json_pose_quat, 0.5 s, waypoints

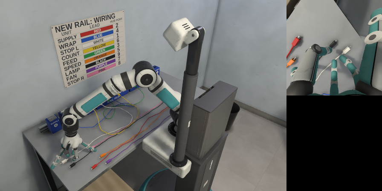R 382 523 53, 1 16 -99, 99 -14 -2, 30, tips 0 -23 147, 113 -36 129, 14 19 147, -14 19 147, -113 -37 129. Base. Camera -408 812 969, 57 -60 -57, -72 -69 1
{"arm": {"position": [0.382, 0.523, 0.053], "rotation": [0.057, -0.754, -0.652, -0.054], "gripper": 0.030, "thumb": [0.000, -0.023, 0.147], "index": [0.113, -0.036, 0.129], "middle": [0.014, 0.019, 0.147], "ring": [-0.014, 0.019, 0.147], "little": [-0.113, -0.037, 0.129]}, "base": [0.000, 0.000, 0.000]}

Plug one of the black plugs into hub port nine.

{"arm": {"position": [0.371, 0.528, 0.024], "rotation": [0.062, -0.754, -0.652, -0.050], "gripper": 0.019, "thumb": [0.000, -0.018, 0.145], "index": [0.110, -0.036, 0.132], "middle": [0.010, 0.015, 0.145], "ring": [-0.010, 0.015, 0.145], "little": [-0.111, -0.036, 0.130]}}
